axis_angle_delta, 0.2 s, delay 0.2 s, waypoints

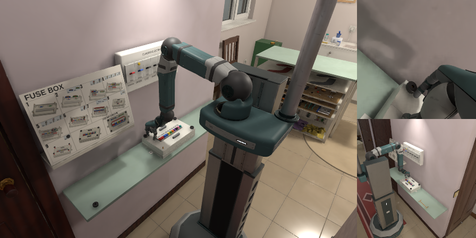R 39 -486 80, 0 -4 -100, -2 -100 4, 22, tips 16 21 124, 15 73 125, 6 44 74. Base. Camera 753 339 936, -63 -54 -56, -66 75 3

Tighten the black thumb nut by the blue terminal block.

position: 0.8 0.6 0.0; rotation: -0.36 0.84 0.40 0.4; gripper: 2.0; thumb: 0.0 0.0 0.0; index: 0.1 -0.4 0.0; middle: 0.0 0.0 0.0
base: 0.0 0.0 0.0
